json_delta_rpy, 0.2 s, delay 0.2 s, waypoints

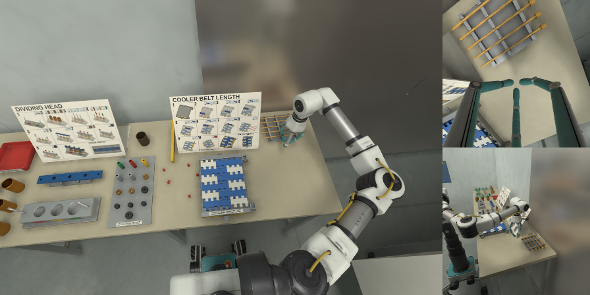R 573 -379 95, 2 1 -100, -87 -50 -2, 15, tips 0 -13 198, 13 7 198, -11 7 198. Base. Head -6 60. Camera 69 -17 993, 49 -5 -87, -10 -99 -1

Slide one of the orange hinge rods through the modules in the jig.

{"arm": {"position": {"x": 75.7, "y": -48.0, "z": -22.5}, "rotation": {"roll": 0.9, "pitch": -2.0, "yaw": -25.5}, "grip": 0.10, "thumb": {"thumb_x": 0.0, "thumb_y": -1.9, "thumb_z": 1.7}, "index": {"index_x": -0.4, "index_y": -0.2, "index_z": 1.4}, "middle": {"middle_x": -1.8, "middle_y": 0.4, "middle_z": 1.7}}, "base": {"forward": 0.1, "left": 0.9, "turn_left": 0.0}, "head": {"pan": 0.2, "tilt": 0.0}}
